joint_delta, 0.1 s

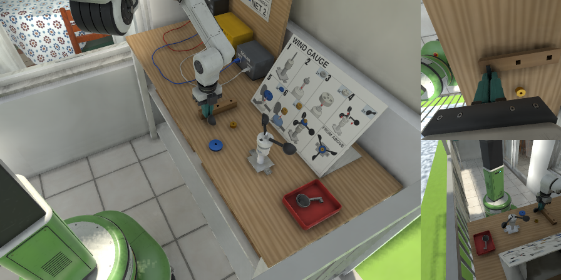R joints -32 87 134 120 -61 -55 10, 589 -76 44, 0 1 -100, 95 -32 0, 8. Torso joints 517. Base. Camera 8 -614 842, 47 42 -77, 67 -74 0

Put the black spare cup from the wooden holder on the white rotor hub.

R480509480519484486516492 B500500500
